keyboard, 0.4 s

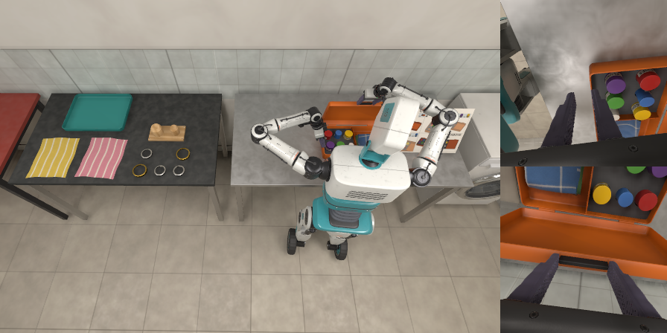R 669 1217 1099, 1 92 40, -100 0 1, 80. L 415 1331 892, 37 93 -7, 0 7 100, 26. Base. Camera 1530, -1 87 48, 100 1 0

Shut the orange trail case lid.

R> f30 s89 k1 x5
